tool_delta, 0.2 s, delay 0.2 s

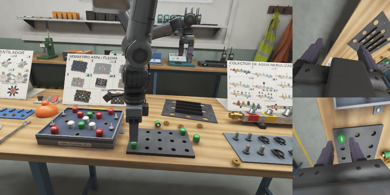R -29 329 464, 0 100 0, -4 0 100, 41. L 255 128 1056, 0 100 0, 31 0 -95, 94. Base. Camera 399, 2 38 93, 100 -4 0

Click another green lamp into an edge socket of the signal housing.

R500501535 L500500500 B500500500
